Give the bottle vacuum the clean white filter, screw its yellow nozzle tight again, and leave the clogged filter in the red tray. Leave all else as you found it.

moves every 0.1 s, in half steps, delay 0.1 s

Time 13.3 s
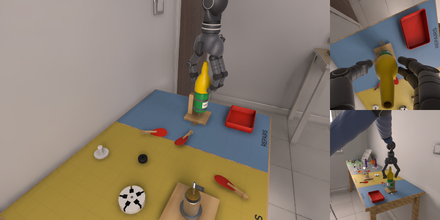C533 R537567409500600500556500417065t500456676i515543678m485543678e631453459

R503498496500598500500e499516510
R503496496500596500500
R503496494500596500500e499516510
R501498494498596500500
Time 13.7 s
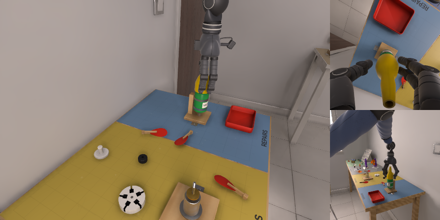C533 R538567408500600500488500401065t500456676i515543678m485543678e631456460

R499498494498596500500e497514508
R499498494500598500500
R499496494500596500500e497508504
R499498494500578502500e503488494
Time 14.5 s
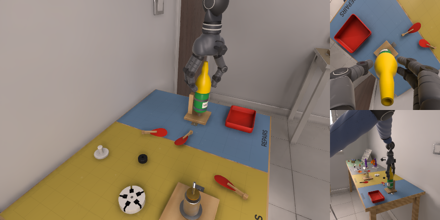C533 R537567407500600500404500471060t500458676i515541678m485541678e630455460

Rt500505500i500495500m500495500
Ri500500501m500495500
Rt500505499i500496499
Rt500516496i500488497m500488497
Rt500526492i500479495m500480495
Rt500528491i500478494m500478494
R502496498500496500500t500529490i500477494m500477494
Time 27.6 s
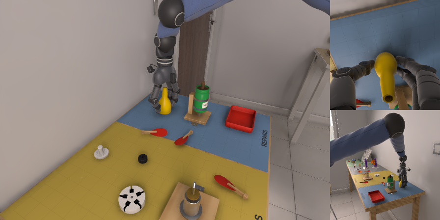C533 R500597418500600500565500576051t500463676i515536678m485536678e598472452

R502500500t500498500i500503500m500503500
Rt500497500i500504500m500504500
Rt500494500i500506500m500506500
Ri500504500m500504500
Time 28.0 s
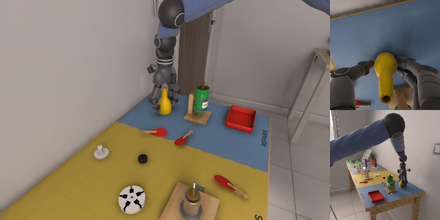C533 R500598418500600500565500576058t500460676i515540678m485540678e598472453

hold
hold
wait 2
R502466498
R502432498t500504500i500496500m500496500
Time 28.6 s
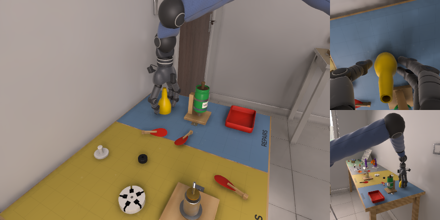C533 R500598418500600500565500576065t500455676i515543678m485543678e598472453

R501396496t500512500i500488500m500488500
R503380496500506500500m500488500e522444481
R505378495500536500500t500512500i500488500m500488500
R511388494500568500500t500512500i500488500m500488500e522458487
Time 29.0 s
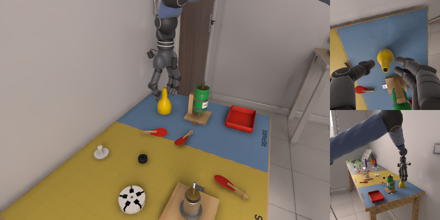C533 R501579418499600500567501575048t500464676i515534678m485534678e603463451

R525410493500584498500t500503500i500498500m500497500e528450484
R537428489500586498500t500512497i500491498m500491498e531460492
R539448487500590498500t500502500i500499500m500498500e527486508
R535470489498592500500t500511497i500491498m500491498e521510519
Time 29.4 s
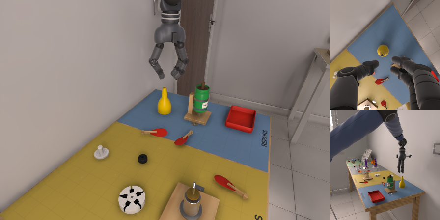C533 R505560417499600500596501528029t500474676i515526678m485525678e610452448

R531484490498594500500t500498502i500499501m500500501e517516522
R533488490500596500500t500505499i500495499m500495499e517518520
R537488487500592498500t500496502i500502501m500503501e517516520
R542492484498590498500t500497501i500502501e523518523
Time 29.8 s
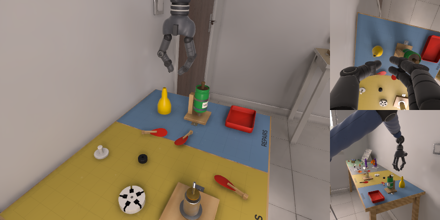C533 R512555415499600500592501462019t500479676i515521677m485520677e615454452

R545494486498586500500e530494512
R545496486500586500500e531488508
R542494484498586500500e528500512
R539500487498586498500e523514519
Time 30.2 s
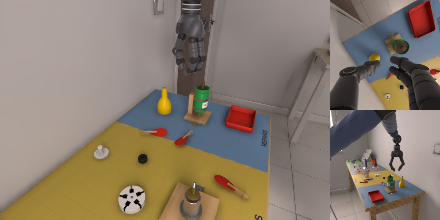C533 R521554413499600500551501414023t500477676i515522678m485522678e622453455

R535500491498586498500e521500509
R531498490498586500500e527476494
R533496488500584500500e531464488
R535496487500572500500e531464488
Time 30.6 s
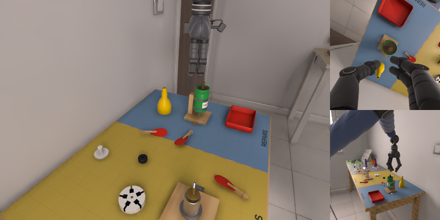C533 R529555411499600500491500400023t500476677i515522678m485522678e627451456

R535498487500542500500e531470492
R533500490498514500500e528486500
R523500493498504500500e519500506
R514500496e509506507
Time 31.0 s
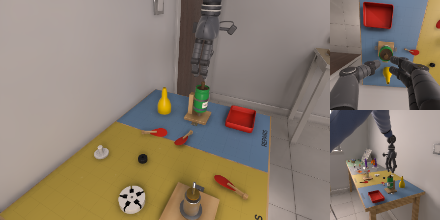C533 R536555409499600500458500409023t500476677i515522678m485522678e634445454

R507500495e501506504
Re499506504
R503496496500502500500
R502496498
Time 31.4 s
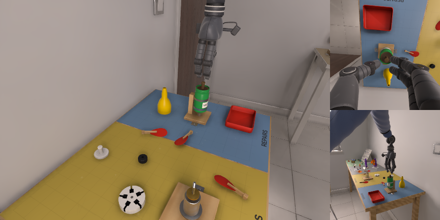C533 R537555408499600500457500410023t500476677i515522678m485522678e635445455

hold
hold
R499518496t500502500i500498500m500499500
R499538496
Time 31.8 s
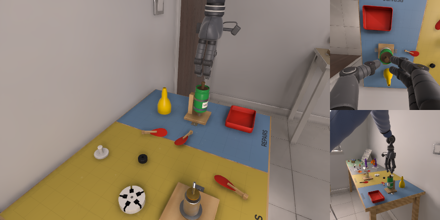C533 R538555408499600500456499410023t500476677i515522678m485522678e635445455

R500544498
R500534500502500500500t500501500
R502516498m500499500
hold
